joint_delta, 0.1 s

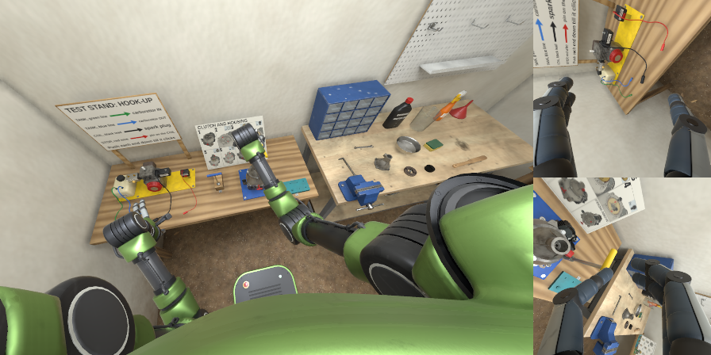R joints -22 24 95 -12 -109 47, 669 -100 1198, 70 -40 -59, 51 -30 81, 25, tips 0 -22 146, 12 21 147, -12 21 147. L joints 26 -15 134 0 -109 0, 425 386 1147, 69 33 -65, -58 -28 -76, 126, tips 0 75 145, 12 -74 147, -12 -74 147. Torso joints 842. Base. Head -12 58. Camera 100 -12 1834, 52 -11 -85, -21 -98 0

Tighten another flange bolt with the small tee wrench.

R588427610587508112501t500500500i500501500m500500500 L499501498499500501500 B500500500
